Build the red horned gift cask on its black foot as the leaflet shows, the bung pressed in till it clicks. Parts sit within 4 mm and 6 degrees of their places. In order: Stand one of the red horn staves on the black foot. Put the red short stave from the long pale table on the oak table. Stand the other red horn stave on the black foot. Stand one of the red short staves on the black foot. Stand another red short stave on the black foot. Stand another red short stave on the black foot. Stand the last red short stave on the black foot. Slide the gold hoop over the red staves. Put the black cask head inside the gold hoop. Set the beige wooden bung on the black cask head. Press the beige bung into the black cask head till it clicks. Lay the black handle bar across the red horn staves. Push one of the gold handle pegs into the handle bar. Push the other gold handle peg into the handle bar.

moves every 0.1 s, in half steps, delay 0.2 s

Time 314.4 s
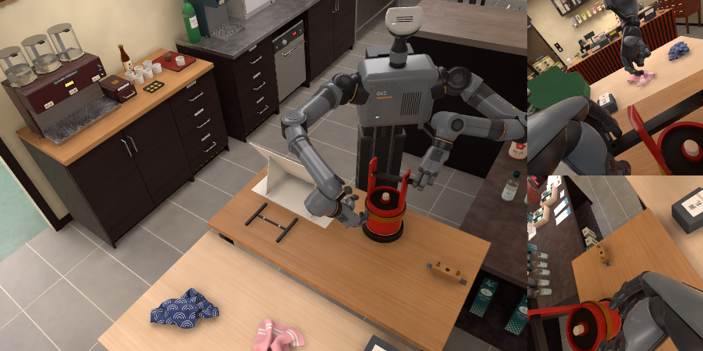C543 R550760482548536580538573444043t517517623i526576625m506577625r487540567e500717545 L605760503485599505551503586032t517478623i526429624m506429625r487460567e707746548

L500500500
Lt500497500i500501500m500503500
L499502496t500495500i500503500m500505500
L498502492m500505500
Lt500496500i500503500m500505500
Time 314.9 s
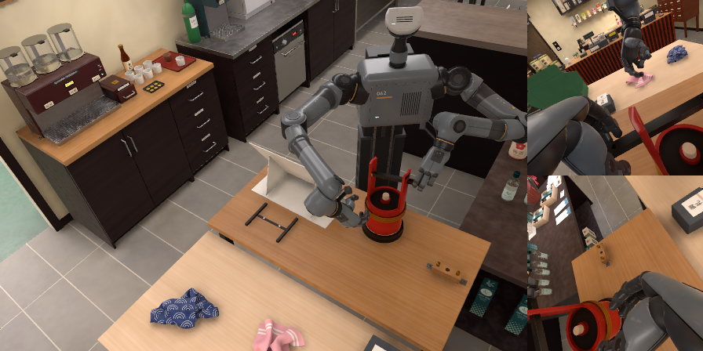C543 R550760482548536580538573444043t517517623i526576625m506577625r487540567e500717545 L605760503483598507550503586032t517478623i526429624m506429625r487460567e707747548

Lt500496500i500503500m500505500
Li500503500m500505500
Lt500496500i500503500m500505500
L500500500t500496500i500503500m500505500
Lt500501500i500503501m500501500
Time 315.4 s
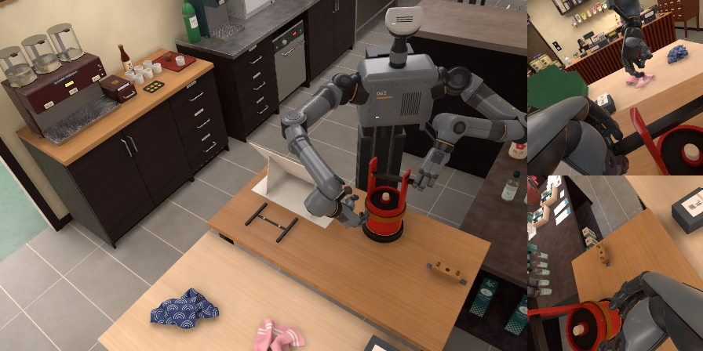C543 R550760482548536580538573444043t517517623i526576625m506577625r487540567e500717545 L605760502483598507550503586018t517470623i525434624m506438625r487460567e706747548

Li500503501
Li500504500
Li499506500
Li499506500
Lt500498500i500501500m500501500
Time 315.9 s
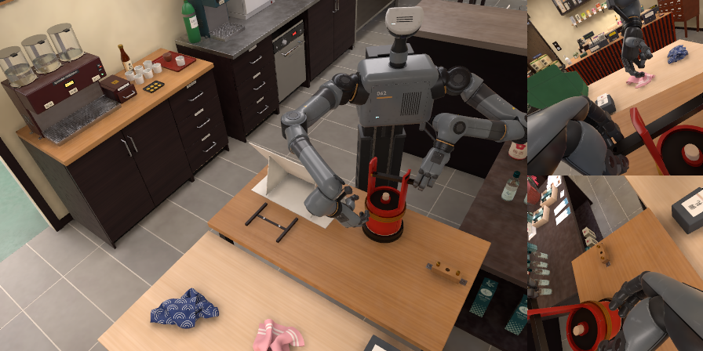C543 R550760482548536580538573444043t517517623i526576625m506577625r487540567e500717545 L604760502483598507550503586016t517471624i525439625m506440625r487460567e706747548

Lt501488497i500504498m500505498r500500499
Lt502478493i499508496m500510496r500500497
Lt503474490i499513494m500512494
Lr500500497
L502500499500502500500i499514495m500512494r500500497
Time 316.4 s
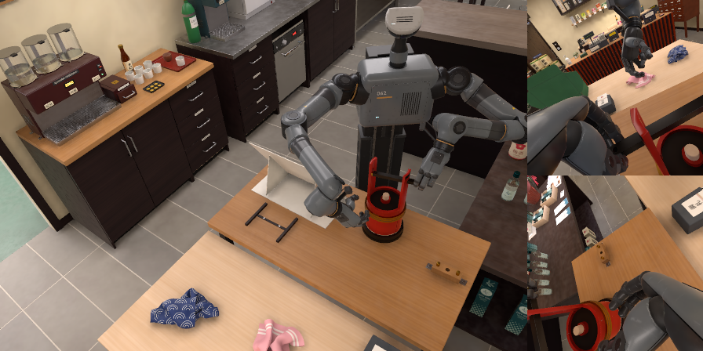C543 R550760482548536580538573444043t517517623i526576625m506577625r487540567e500717545 L604760502483598507550503586011t517469623i525441625m506441624r487460565e706747547

L504500499r500500497
L503498497500502500500t503476491r500500497
L503500497501504502500
L502502493503508503500r500499497
L501502491505512503500
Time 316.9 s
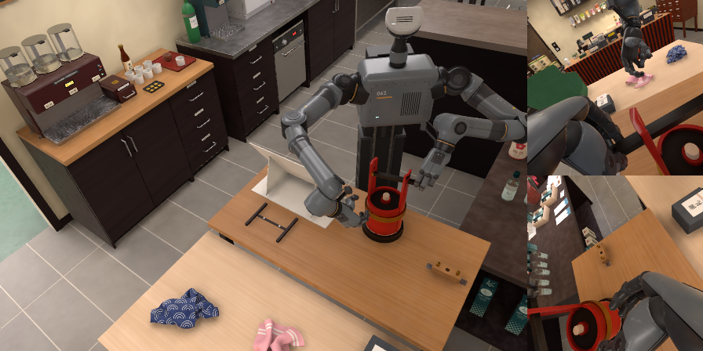C543 R550760482548536580538573444043t517517623i526576625m506577625r487540567e500717545 L605760502483598507552503586010t517468623i525441625m506442624r487460561e707747548

L501502491508514504500
L500502492506514505500r500499499
L500502494503510503500
hold
hold
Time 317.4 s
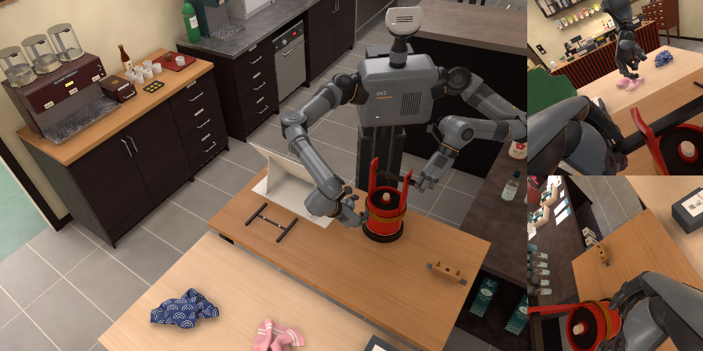C543 R550760482548536580538573444043t517517623i526576625m506577625r487540567e500717545 L605761500481597513561501580010t517468623i525441625m506442624r487458558e707747548

hold
L499500503503500501500
L497502503503500503500
hold
hold
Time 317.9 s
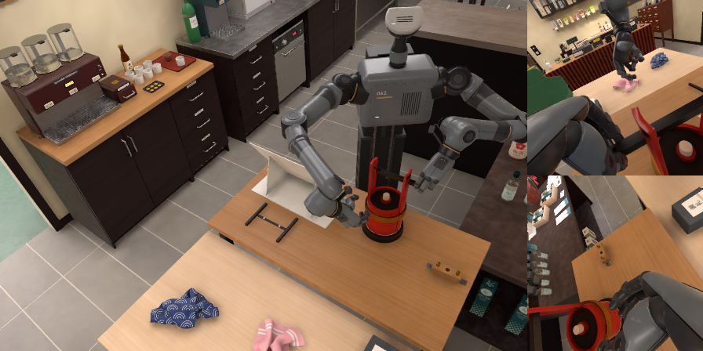C543 R550760482548536580538573444043t517517623i526576625m506577625r487540567e500717545 L605761500480597515562501578010t517468623i525441625m506442624r487458557e707747548

L500500500
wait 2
L497500503
L495500504501502502500
L493500504
L492500507
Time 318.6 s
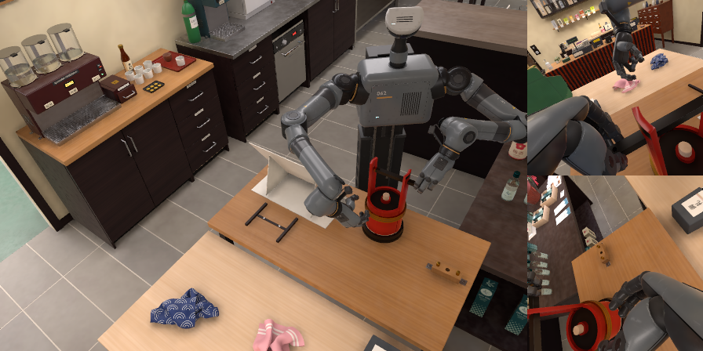C543 R550760482548536580538573444043t517517623i526576625m506577625r487540567e500717545 L604761500479596516562501578010t517468623i525441625m506442624r487458557e707747548

L492500507
L492500507
hold
hold
hold
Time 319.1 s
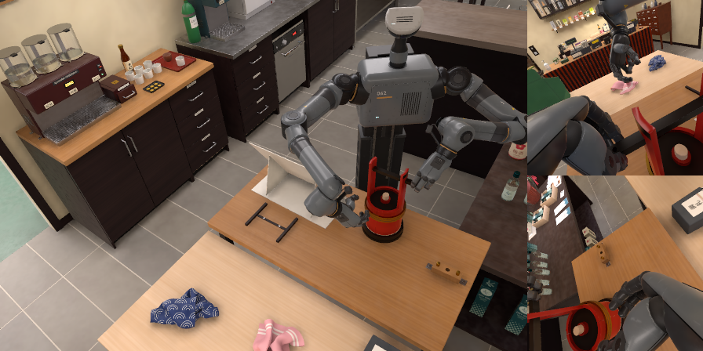C543 R550760482548536580538573444043t517517623i526576625m506577625r487540567e500717545 L602761502478596516563501578010t516468623i525441625m506442624r487458557e706748548

L499500503
L497498503497500499500
L497496503
L497496503497500499500
L495498504
L494498506
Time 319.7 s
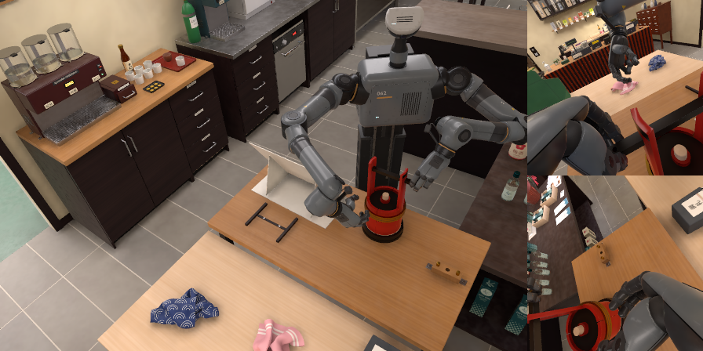C543 R550760482548536580538573444043t517517623i526576625m506577625r487540567e500717545 L602761502479597515563501578010t516468623i525441625m506442624r487458557e706748547

L494498506
L494498506
L494500506
L493500504
L495500504
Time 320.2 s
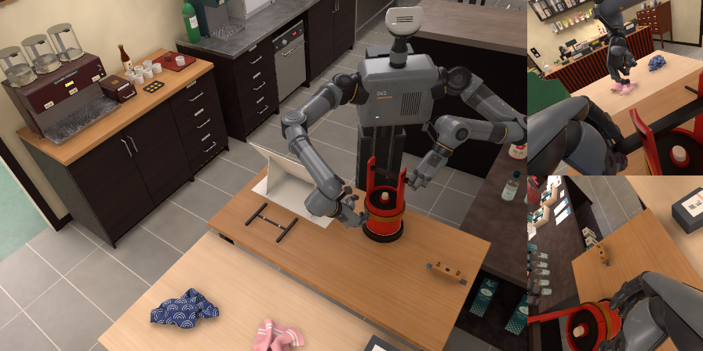C543 R550760482548536580538573444043t517517623i526576625m506577625r487540567e500717545 L600761503479597514563502578010t516468623i525441625m506442624r487458557e705748547

hold
hold
hold
Lt502487497i499507498m500506498
Lt499500500i500501500m500501500
Lt500501500i500499500m500499500
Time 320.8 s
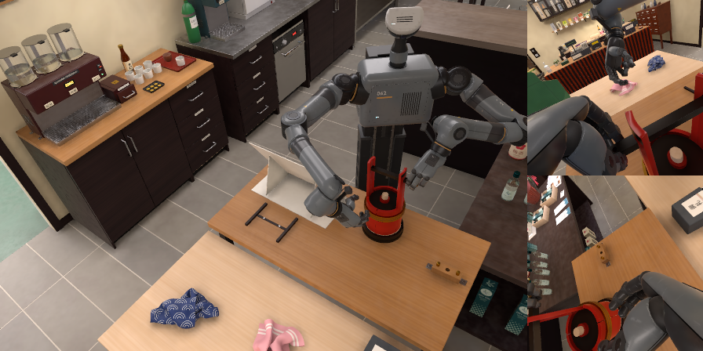C543 R550760482548536580538573444043t517517623i526576625m506577625r487540567e500717545 L599761504479597514563502578010t516468623i525441625m506442624r487458557e704748546

Lt500501500i500498500m500498500
Lt500501499i500498499m500498499
Lt500502500i500497500m500497500
Lt500508500i501491500m500491500r500501503
Li501490500m500491500r500501505
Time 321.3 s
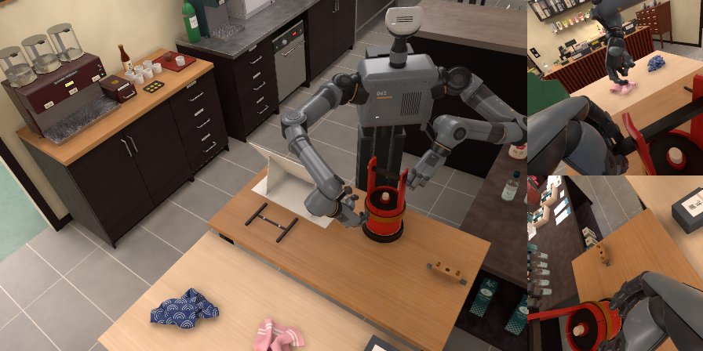C543 R550760482548536580538573444043t517517623i526576625m506577625r487540567e500717545 L599761504479597514563502578016t516471623i525439625m506439624r487458557e704748546

Lt501504500i501493500m500493500r500501505
Lr500501506
hold
Lr500500503
hold
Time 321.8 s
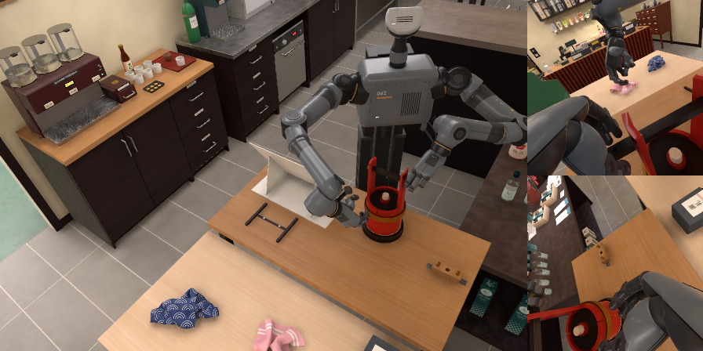C543 R550760482548536580538573444043t517517623i526576625m506577625r487540567e500717545 L599761504479597514563502578032t517477623i526429625m506429624r487460564e704748546

Lr500500501
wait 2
L517498488
L534498475
L540500473
L539500477
L534502494
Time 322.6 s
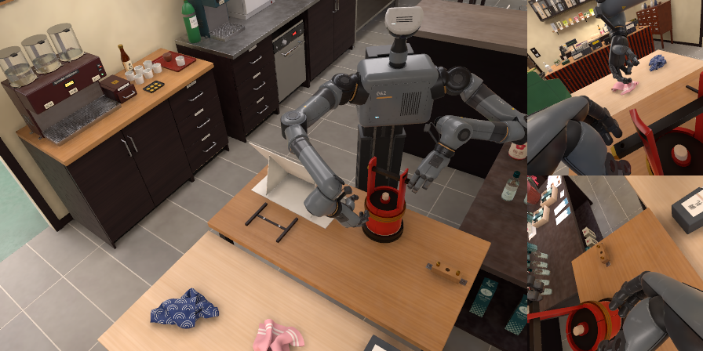C543 R550760482548536580538573444043t517517623i526576625m506577625r487540567e500717545 L603761501479597514563502578032t517477623i526429625m506429624r487460567e706747548

L525502513
L515502522
L507502523
L499502517
L491500511
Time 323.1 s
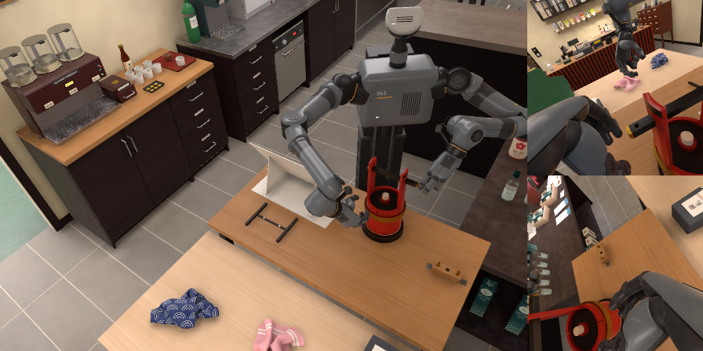C543 R550760482548536580538573444043t517517623i526576625m506577625r487540567e500717545 L611761501479597514563502578032t517477623i526429625m506429624r487460567e712746553

L488500510
L487500511
L487500511
L488500510
L492500507
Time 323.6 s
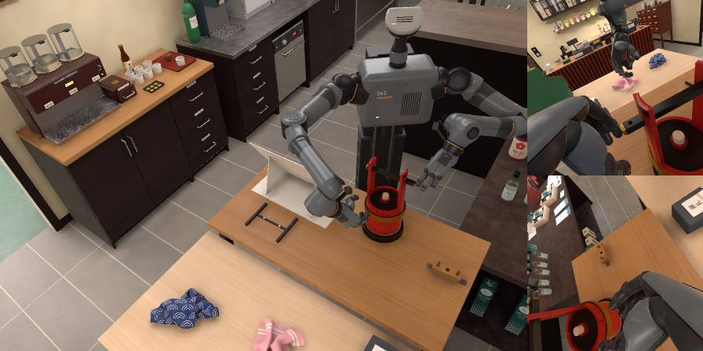C543 R550760482548536580538573444043t517517623i526576625m506577625r487540567e500717545 L609761505479597514563502578032t517477623i526429625m506429624r487460567e712747554

hold
hold
hold
R526506509499492498500 L513492489t500498500i500502500m500501500
R553514515499484498500 L527488479t500494499i500504499m500503499r500500499
